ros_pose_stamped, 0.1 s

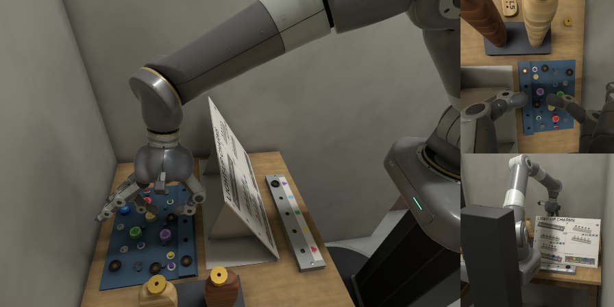R 704 117 991, 5 19 -98, 99 12 7, 31, tips 0 -28 157, 30 125 157, 0 26 160, -30 123 158. Base. Camera 561 451 1451, 2 -77 -64, -100 -5 4
pose: {position: {x: 0.7035, y: 0.1171, z: 0.9907}, orientation: {x: -0.656, y: -0.748, z: -0.087, w: 0.042}}
gripper: {position: 0.0311}
thumb: {thumb_x: 0.0000, thumb_y: -0.0284, thumb_z: 0.1575}
index: {index_x: 0.0303, index_y: 0.1246, index_z: 0.1567}
middle: {middle_x: 0.0000, middle_y: 0.0261, middle_z: 0.1600}
ring: {ring_x: -0.0303, ring_y: 0.1232, ring_z: 0.1583}
base: {forward: 0.0000, left: 0.0000, turn_left: 0.000}

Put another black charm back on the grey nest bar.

pose: {position: {x: 0.6880, y: 0.1345, z: 0.9429}, orientation: {x: -0.607, y: -0.787, z: -0.096, w: 0.050}}
thumb: {thumb_x: 0.0000, thumb_y: -0.0288, thumb_z: 0.1576}
middle: {middle_x: 0.0000, middle_y: 0.0262, middle_z: 0.1599}
ring: {ring_x: -0.0303, ring_y: 0.1258, ring_z: 0.1558}
